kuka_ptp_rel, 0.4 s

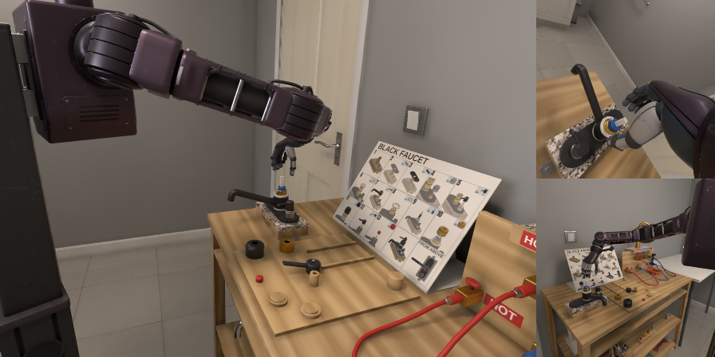R joints 69 30 -77 68 106 -65 -64, 546 -60 195, 0 2 -100, -3 100 2, 52, tips 12 7 105, 18 72 105, 3 72 105, -11 72 102, -23 73 92. Torso joints 836. Base. Camera -127 -720 474, 64 70 -31, 74 -67 3

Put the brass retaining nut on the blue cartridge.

PTP_REL {A1 -6.24, A2 12.97, A3 -2.94, A4 13.83, A5 -3.05, A6 9.82, A7 4.47}
GRIP(52.9)
